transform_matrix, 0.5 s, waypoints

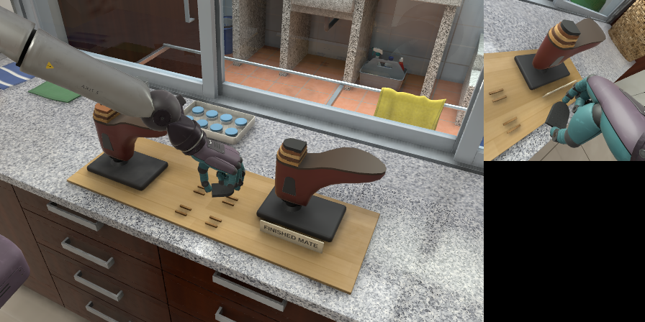R 419 -402 170, -1 0 -100, 42 -91 0, 31, tips 15 14 124, 15 76 125, 6 43 72, -10 40 64, -21 39 58. Base. Camera -237 -674 785, 75 26 -61, 33 -94 0
matrix: 0.908 0.418 -0.006 0.419 0.418 -0.908 -0.003 -0.402 -0.006 0.000 -1.000 0.170; gripper: 0.031; thumb: 0.015 0.014 0.124; index: 0.015 0.076 0.125; middle: 0.006 0.043 0.072; ring: -0.010 0.040 0.064; little: -0.021 0.039 0.058
base: 0.000 0.000 0.000

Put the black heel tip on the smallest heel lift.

matrix: 0.453 0.892 -0.005 0.442 0.892 -0.453 -0.004 -0.316 -0.006 -0.002 -1.000 0.225; gripper: 0.029; thumb: 0.015 0.015 0.124; index: 0.015 0.074 0.125
